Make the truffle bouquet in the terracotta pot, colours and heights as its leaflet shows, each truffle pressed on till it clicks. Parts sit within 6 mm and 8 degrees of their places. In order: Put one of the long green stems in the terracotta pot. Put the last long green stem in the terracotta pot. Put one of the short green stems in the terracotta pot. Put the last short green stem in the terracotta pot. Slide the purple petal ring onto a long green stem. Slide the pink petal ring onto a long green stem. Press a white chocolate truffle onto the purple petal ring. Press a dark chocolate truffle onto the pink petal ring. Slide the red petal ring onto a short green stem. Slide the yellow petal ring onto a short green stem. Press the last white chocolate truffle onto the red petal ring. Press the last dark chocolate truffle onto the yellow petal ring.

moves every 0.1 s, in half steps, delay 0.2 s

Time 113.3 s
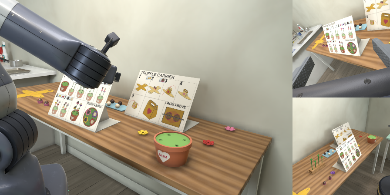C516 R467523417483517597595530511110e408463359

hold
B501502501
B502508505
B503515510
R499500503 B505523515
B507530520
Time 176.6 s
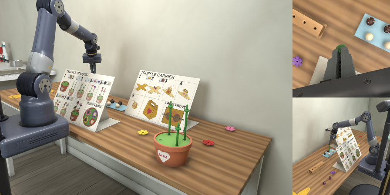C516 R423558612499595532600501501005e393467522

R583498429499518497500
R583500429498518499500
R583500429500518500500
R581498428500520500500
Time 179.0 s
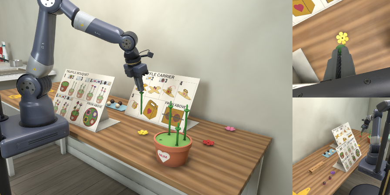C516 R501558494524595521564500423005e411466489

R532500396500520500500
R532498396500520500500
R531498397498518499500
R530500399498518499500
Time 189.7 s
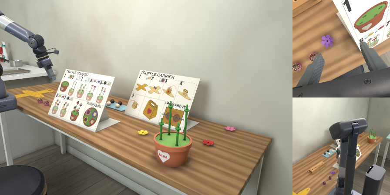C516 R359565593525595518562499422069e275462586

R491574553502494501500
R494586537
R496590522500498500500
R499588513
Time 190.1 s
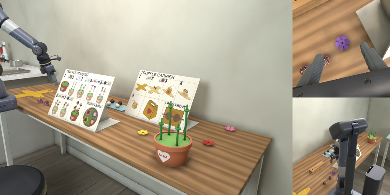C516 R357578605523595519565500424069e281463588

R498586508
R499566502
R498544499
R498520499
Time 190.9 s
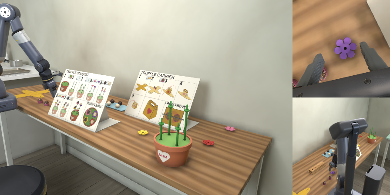C516 R357601608523595520566500425069e305470592

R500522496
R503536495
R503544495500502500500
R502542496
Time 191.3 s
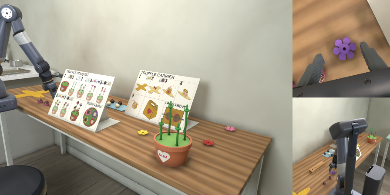C516 R357605607523595520566500425069e307471592

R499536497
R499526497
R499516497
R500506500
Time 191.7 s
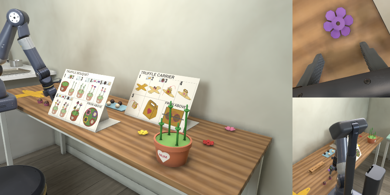C516 R357614607523595520565500424069e318478593

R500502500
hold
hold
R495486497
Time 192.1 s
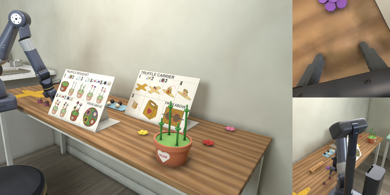C516 R357615607523595520565500424069e319478593

R490470493
R483448485
R474436475
R464446459
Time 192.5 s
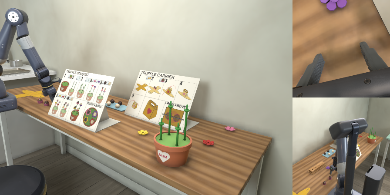C516 R355609605523595520565500424069e312474591

R460466448
R466482455
R477492469
R487498485
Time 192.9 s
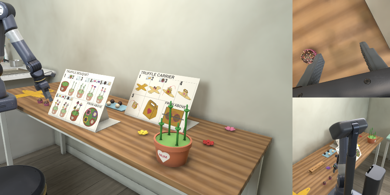C516 R348600595523595520565500424069e298467585

hold
hold
hold
R500496500
R500484500e502484501
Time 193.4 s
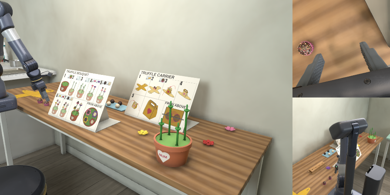C516 R346600593523595520565500424069e297467585

R500468500e504466500
R500454500e498456499
R500448500e488454501
R500450500e490456502
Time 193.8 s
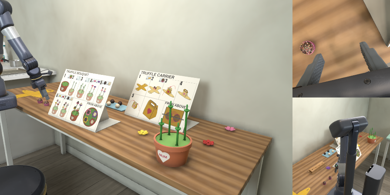C516 R346595593523595520565500424069e296460585

R500456500e497458501
R500462500e504460500
R500470500e516464499
R500486500e516478499
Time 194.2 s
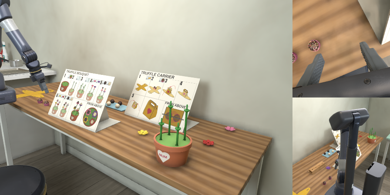C516 R346584593523595520565500424069e295451585

hold
hold
hold
hold
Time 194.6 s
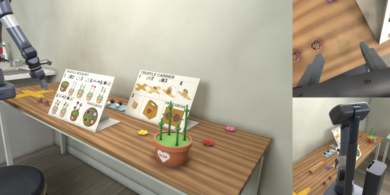C516 R346582593523595520565500424069e298448585

hold
B501507500
B504520501
B507535501
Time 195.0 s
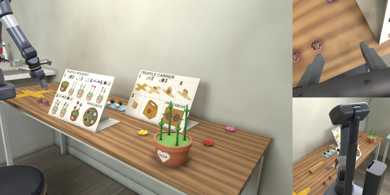C516 R346582594523595520565500424069e297448585

B509546501
B511553501
B511555501
B510551501
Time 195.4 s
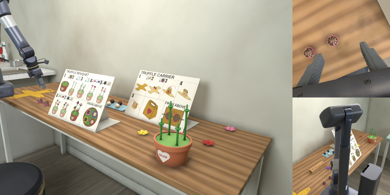C516 R335581607523595520566500425069e288448595

B509543502
B507532501
B504518500
hold
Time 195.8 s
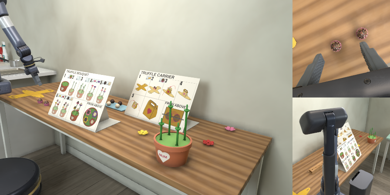C516 R320581625523595520566500425069e272448616

hold
hold
hold
hold
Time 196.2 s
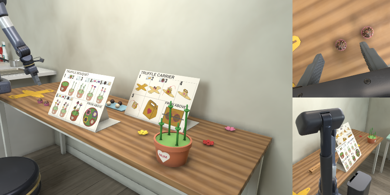C516 R320581626523595520566500425069e271448617

hold
hold
R514504498500504500500
R533508496500510500500
R561516494501516498500
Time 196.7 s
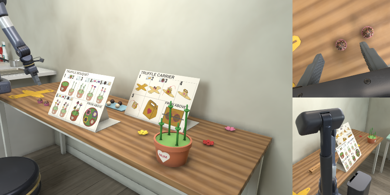C516 R320581626523595520566500425069e272449617

R583522493501522498500
R597524491501526498500
R600524490501526498500
R598524489501526498500
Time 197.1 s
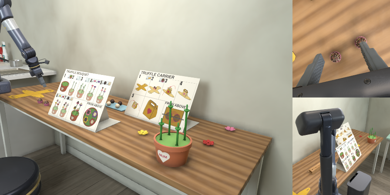C516 R335586624526595517555500416069e285455617

R600524490502528496500
R603526489502528496500
R598526489501526498500
R587528491499524497500
